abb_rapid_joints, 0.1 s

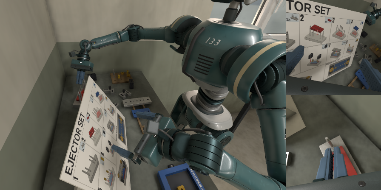R joints 75 52 -87 62 -58 58 -67, 600 -309 980, 28 56 -78, 90 -44 0, 5. L joints 1 42 6 128 -97 63 -12, 429 189 1094, 52 -75 -40, -71 -64 28, 110. Torso joints 482. Base. Camera 498 461 1424, -28 -76 -58, -95 30 7
T_ROB_R: MoveAbsJ [75.1,51.9,-86.8,62.4,-58.2,58.3,-66.8], vmax, fine, tool0;
T_ROB_R: g_MoveTo 4.7;
T_ROB_L: MoveAbsJ [1.4,42.0,6.2,127.7,-96.7,63.1,-11.7], vmax, fine, tool0;
T_ROB_L: g_MoveTo 110.0;
Set_torso [481.9];
Set_base [0.0,0.0,0.0];

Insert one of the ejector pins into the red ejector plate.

T_ROB_R: MoveAbsJ [72.2,50.5,-86.3,60.2,-57.7,56.6,-69.3], vmax, fine, tool0;
T_ROB_R: g_MoveTo 0.0;
Set_base [-0.1,0.1,0.0];
